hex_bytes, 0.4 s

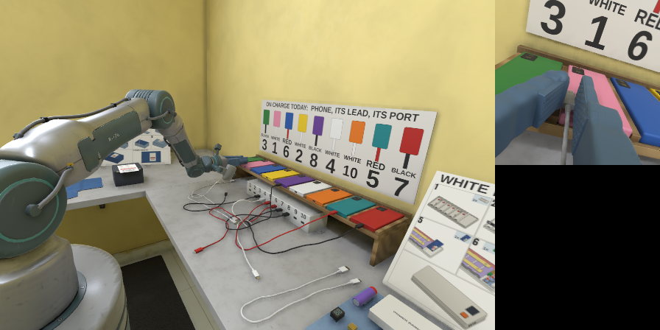R -2 300 1100, 85 1 53, 53 0 -85, 10. Base. Camera 426, 1 28 96, 100 -4 0

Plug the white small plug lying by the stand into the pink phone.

8578966CE8027BC802EF5800800800
